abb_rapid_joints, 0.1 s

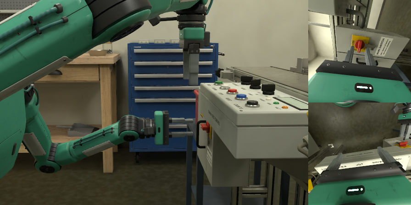R joints 119 0 -95 65 119 -98 66, 587 100 909, 0 0 -100, 0 100 0, 110. L joints 1 39 -1 123 -2 -34 129, 625 380 701, 100 1 0, 0 2 -100, 35. Torso joints 306. Camera 476 -738 1005, 2 98 -19, 100 -2 0
T_ROB_R: MoveAbsJ [119.3,-0.2,-95.0,65.3,118.6,-97.7,66.1], vmax, fine, tool0;
T_ROB_R: g_MoveTo 110.0;
T_ROB_L: MoveAbsJ [1.5,38.6,-1.3,123.3,-1.7,-34.4,128.8], vmax, fine, tool0;
T_ROB_L: g_MoveTo 35.0;
Set_torso [306.0];

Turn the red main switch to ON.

T_ROB_L: MoveAbsJ [2.5,38.6,-1.9,122.4,-1.4,-34.4,128.6], vmax, fine, tool0;
T_ROB_L: g_MoveTo 32.0;
